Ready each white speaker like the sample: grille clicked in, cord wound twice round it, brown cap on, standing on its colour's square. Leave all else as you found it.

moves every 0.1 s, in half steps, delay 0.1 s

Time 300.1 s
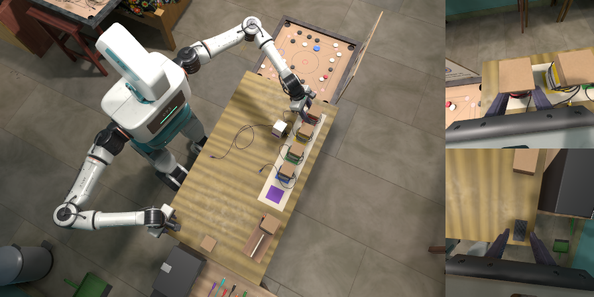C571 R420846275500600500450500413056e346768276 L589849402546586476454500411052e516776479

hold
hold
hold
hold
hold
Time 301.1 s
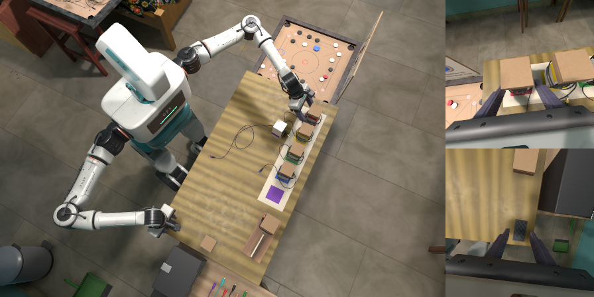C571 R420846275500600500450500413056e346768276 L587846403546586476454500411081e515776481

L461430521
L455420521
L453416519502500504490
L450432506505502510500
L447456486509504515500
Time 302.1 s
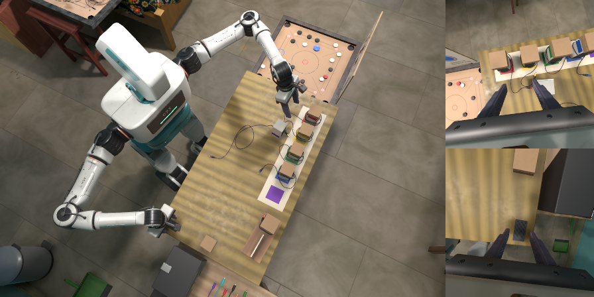C571 R420846275500600500450500413056e346768276 L560821398524596486448501414071e517767477

L450510445516508527500
L461508459512506521500
L474504474509504515500
L487502487
hold
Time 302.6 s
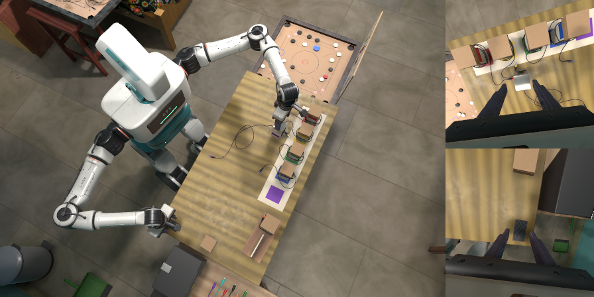C571 R420846275500600500450500413056e346768276 L549823386501600500443500418071e523764456

hold
hold
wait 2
L500500500
L500502500
hold
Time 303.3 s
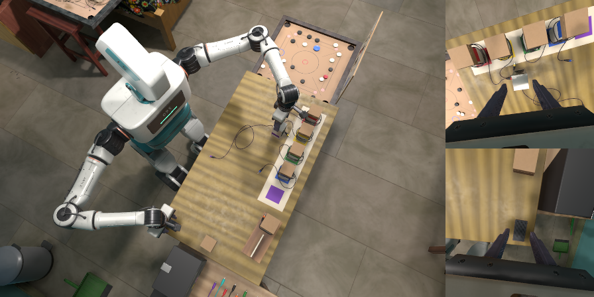C571 R420846275500600500450500413056e346768276 L548823385500600500442500418071e523764456

L500502500
hold
hold
R500506500 L500508498
R500514500 L500518498
R500524500 L500534500
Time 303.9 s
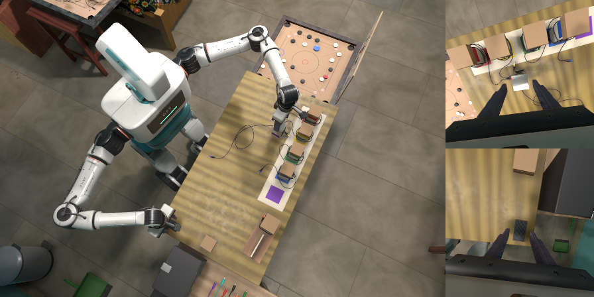C571 R420847275500600500450500413056e346768276 L548825385500600500442500418071e523765455

R500530498 L500550500
R500530500500502500500 L500568500
R500524500 L500576498
R500516500 L500572500e502516498
R500508500 L500560500e502516498
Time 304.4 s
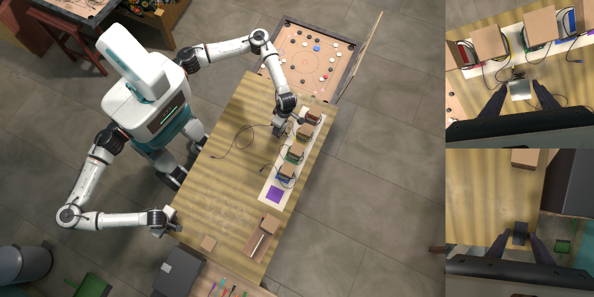C571 R420853275500600500449500414056e347770275 L548839385500600500443500418071e524770456

R500504500 L500540500e502516498
L500524500e502508496
L500510500
L500502500
hold
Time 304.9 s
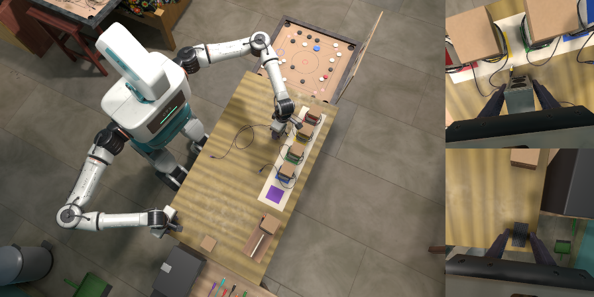C571 R420854275500600500449500414056e347770275 L548849385500600500442500418071e524773455

R500500500500500500460 L500500500500500500460
R500500500500500500460 L500500500500500500460
R500500500500500500460 L500500500500500500460
R500500500500500500460
R500500500500500500490 L500500500500500500460
R500500500500500500490 L500500500500500500490
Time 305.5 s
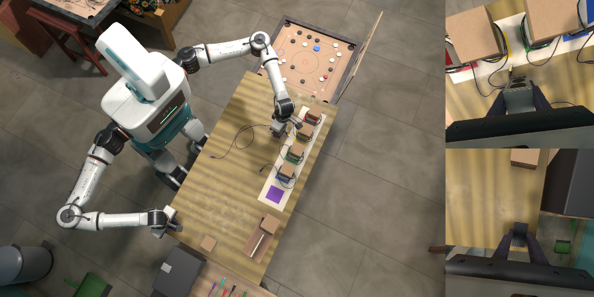C571 R420854275500600500449500414037e347770275 L548849385500600500442500418049e524773455

R500500500500500500490 L500500500500500500490
L500500500500500500490
hold
hold
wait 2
R500488500 L500488500
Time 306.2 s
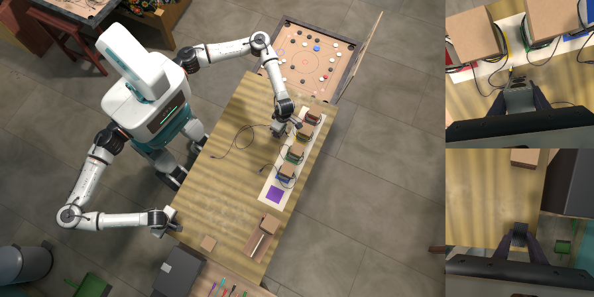C571 R420854275500600500449500414037e347770275 L548849385500600500442500418049e524773455

R502472502500498500500 L496470500498502500500
R509450511500494498500 L488442503494508500500
R518430521502490494500 L481420509492516499500
R526420532501482490500 L471406514488522499500
R535416544503476486500 L461404515484528499500
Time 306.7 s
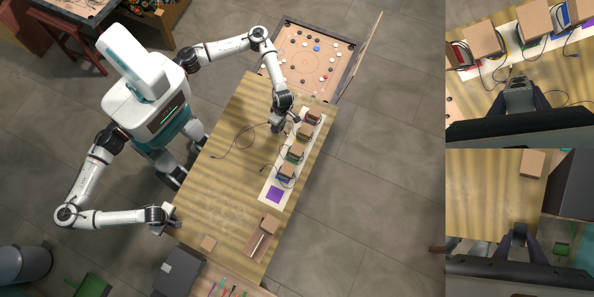C571 R423842278504600501454502411037e346768276 L545836386501600495436497424049e523770460

R542416551503474486500e510472501 L459406513482530499500
R546416553503472486500e516470499 L458410507482530499500
R546416553503472484500e518470501 L460420499482530499500
R546418555505472484500e518470501 L459432487482532499500
R546420557505472484500e524470500 L459442481482532499500
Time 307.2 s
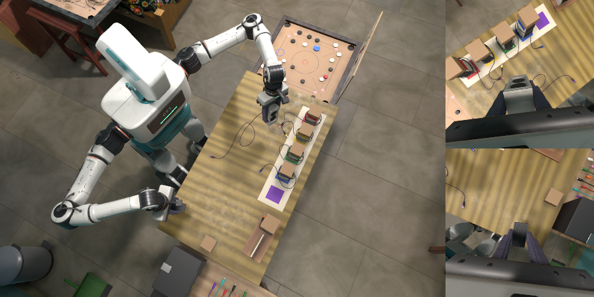C571 R435818292517598505480509402037e349761276 L534812388499597477417487446049e518766473

R548420557505472484500e528470500 L460444475480532497500
R548422559503472484500e532468502 L460446475480532497500
R549422561503472484500e536466503 L460448475480532499500
R549422561505472484500e538466505 L460448475480532499500
R551424560505474484500 L460446475480532497500
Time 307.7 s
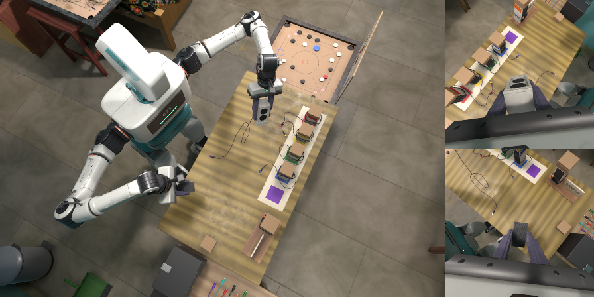C571 R448796309529595514508512401037e357751277 L523797381491592461404481477049e517764475

R549424561503474484500 L458446473480532497500
R549422561503472484500 L458446475482532499500e502490494
R549422561503472484500 L460448477482532499500e502490494
R547422561503474484500 L460448477480532497500e501490492
R547422563505474482500 L458446475480532497500
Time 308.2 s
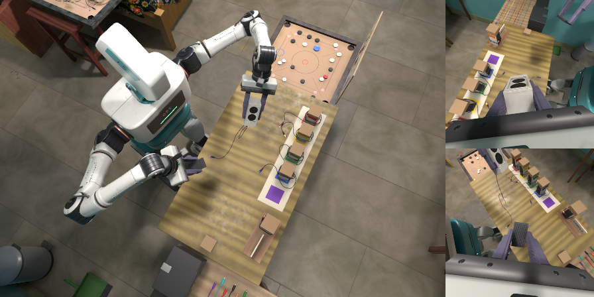C571 R462773327538589527538512408037e373740280 L510781373478583448402483515049e517762473

R547422563505472482500 L456444477480530497500
R547422561503472484500 L456446477480530499500
R549424561503474484500 L458446479480532499500
R549428565503474484500e554472530 L460446479480532497500
R551434564503474484500e557474534 L458448479480532497500
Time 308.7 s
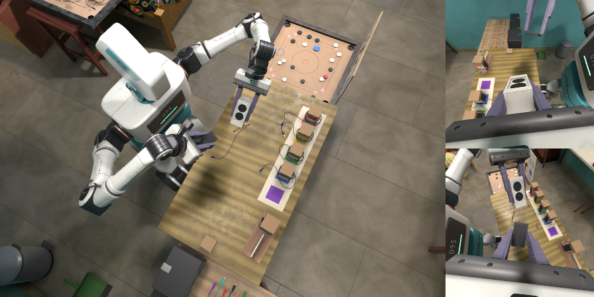C571 R474753343542582539560507420037e386735285 L500767368465574443410490543049e519760469

R553444568503474484500e561480536 L459450481482530499500
R555460568503476486500e561490536 L465456483484526499500
R548478559503484490500e550496530 L475468488488518499500
R537492545503490492500e536500521 L485480493494510498500
R522500528502494494500e519500511 L494490496496506500500
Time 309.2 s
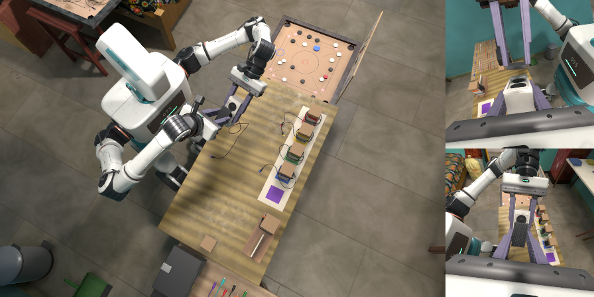C571 R488742360542576549575501434037e402730295 L491756363452566442422499563049e520757462

R509504511 L498496498
R502504502
R500502500
hold
hold
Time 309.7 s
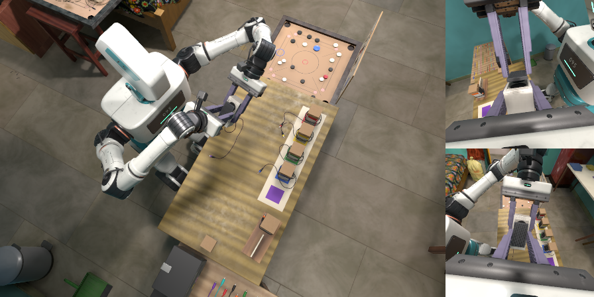C571 R490743363543575550577500436037e405730297 L490755363451566442424500565049e521757461

R500500500
hold
hold
hold
hold
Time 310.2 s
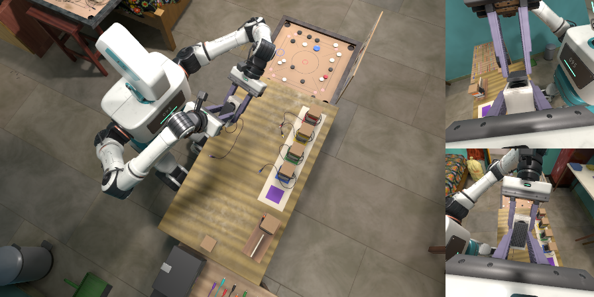C571 R490743363543575550576500436037e405730297 L490756363451566442424500564049e521757461

hold
R506500506506500496500
R511502509512500493500
R509504507510500495500
R504506506504500498500
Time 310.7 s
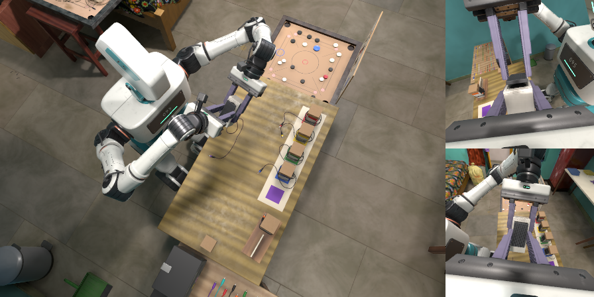C571 R491743364545571554576501435037e405732295 L490756363451566442424500564049e521757461

R500508502
R498508498498500500500
R498506498492500505500
R500506500489500511500
R502508504491500509500 L500498504500500500500
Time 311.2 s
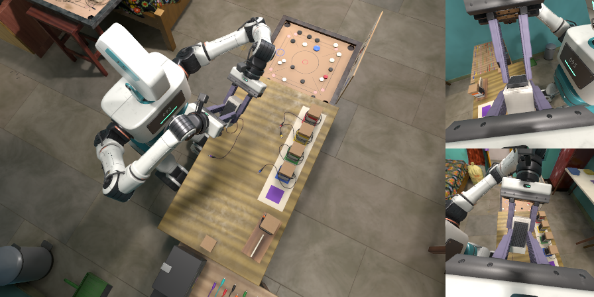C571 R491745364544573552576500435037e405732295 L490756363451566443424500564049e521757461

R507510508
R509516509 L500496500
R511522513
R515528519
R516532523
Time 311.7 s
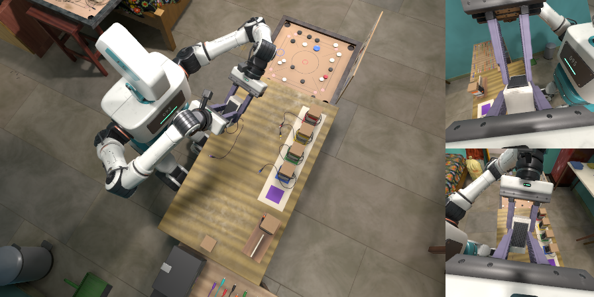C571 R493746366542576550576500435037e407731298 L491757364452567443423499564049e521758462

R518536523
R516536525
R514534523
hold
hold
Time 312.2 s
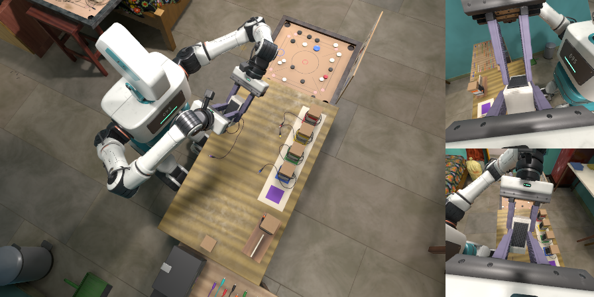C571 R494747367542575551576501435037e408731298 L492758365452566443424499564049e520759463

R509526515
R503516510
R496502500
R489490493
R489484489
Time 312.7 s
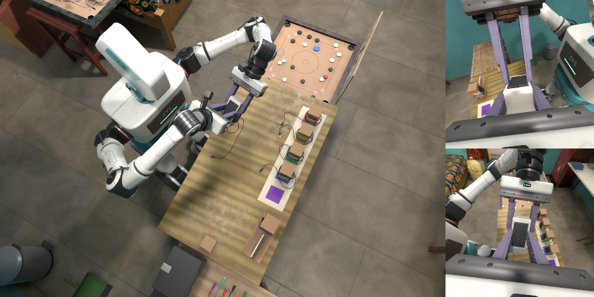C571 R493746366542575551576501435037e408731298 L491757363451566443423500564049e521758462

R489482489
R491486491
hold
R495492492
hold
R498494494
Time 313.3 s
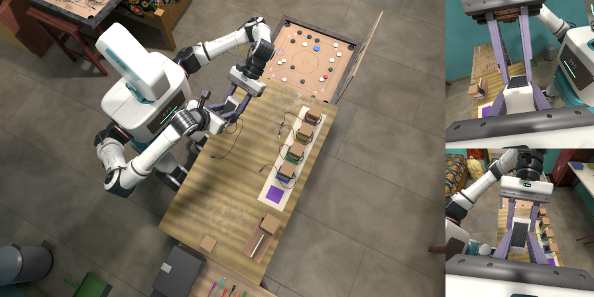C571 R491744365542576550576500436037e407730298 L489755362451565442423500564049e521757461

R500500498
R504506502500500500530
hold
R500502500
hold
hold
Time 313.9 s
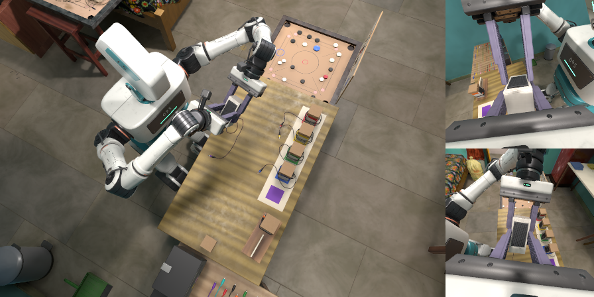C571 R492745365542576550576500435054e407731298 L490756363451566443424500564049e521757461

hold
hold
R500502500
R500508500
R500512500
R500512500
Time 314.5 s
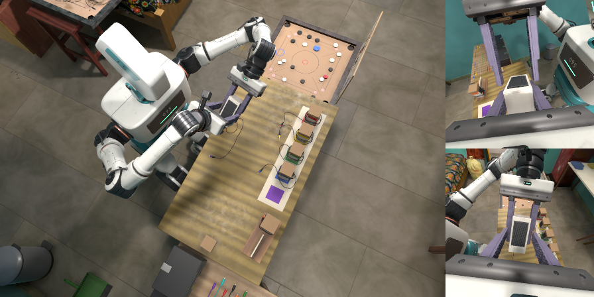C571 R492746365542576550576500436067e407731298 L490756363451566443424500564049e521757461

R500510500
R500508500500500498500
R500506500
R500502500
hold
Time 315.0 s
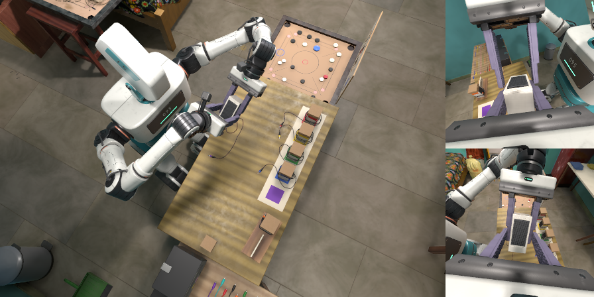C571 R492748365543575550576500435067e406732296 L490756363451566443424500564049e521757461

R500500500500500500460
R500500500500500500460
R500500500500500500460
hold
R500500500500500500460
R500500500500500500460
R500500500500500500490
R500500500500500500490
R500500500500500500490
hold
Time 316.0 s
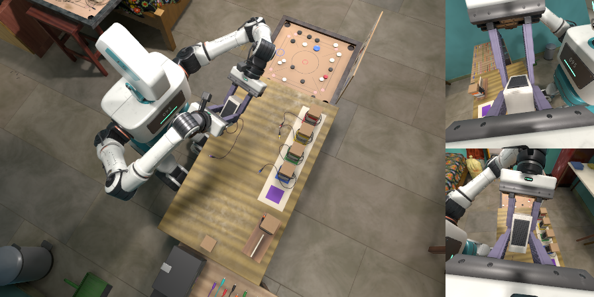C571 R492748365542575550577500436048e407732296 L490756363451566442423500564049e521757461

hold
hold
hold
L500500500500500500524
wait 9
L504494506
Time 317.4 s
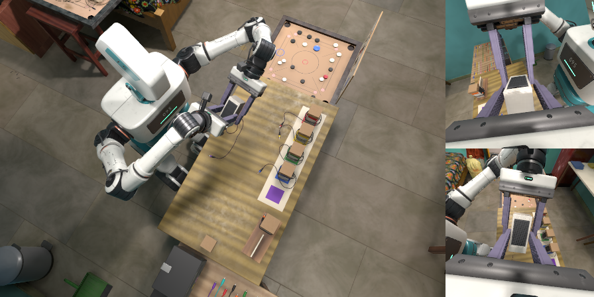C571 R492749365542576550577500436048e407732296 L490756363451566442423500564073e521757461

L511482515
L524466530
L539448545
R500498500504504502500 L542442551500498498500
R500498500509512507500 L534448548498496496500
